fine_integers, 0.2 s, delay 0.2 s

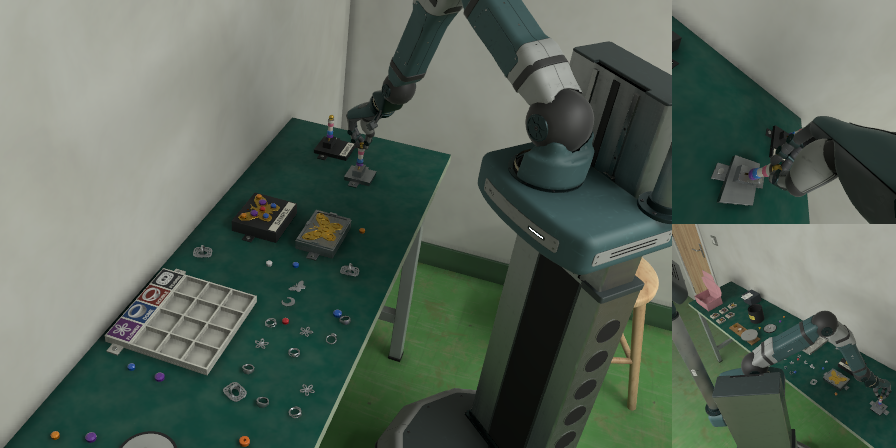R 116 -571 106, -17 -5 -98, 31 -95 0, 5, tips 15 35 124, 24 55 126, 6 55 124. Base. Camera 965 846 1083, -39 -70 -60, -89 45 6
11605,-57109,10586,30631,4915,-2706,497,1454,3518,12392,2443,5491,12570,590,5539,12432,0,0,0

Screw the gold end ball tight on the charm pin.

11441,-57245,10525,31541,-83,809,0,1699,4884,11931,2211,4697,12303,558,5008,12194,-1,0,-1
